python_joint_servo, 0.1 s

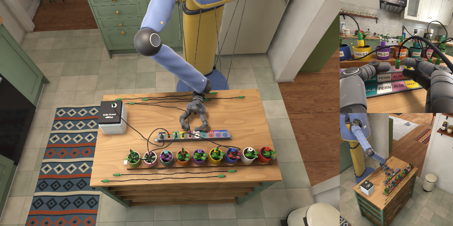R joints 74 44 -133 100 -53 -106 -78, 762 -504 947, 82 -56 -6, -56 -83 2, 26, tips 0 -24 158, 15 23 160, -15 26 161. Torso joints 916. Base. Camera 1236 -768 2071, -48 15 -87, 37 93 -4
arm.servo_j([1.299, 0.763, -2.313, 1.744, -0.923, -1.856, -1.353])
arm.gripper.move(0.026)
arm.move_thumb(0.000, -0.024, 0.158)
arm.move_index(0.015, 0.023, 0.160)
arm.move_middle(-0.015, 0.026, 0.161)
torso.move(0.916)
base.move(0.000, 0.000, 0.000)

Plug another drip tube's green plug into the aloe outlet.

arm.servo_j([1.296, 0.788, -2.251, 1.855, -0.931, -1.864, -1.409])
arm.gripper.move(0.025)
arm.move_thumb(0.000, -0.025, 0.158)
arm.move_middle(-0.015, 0.023, 0.160)
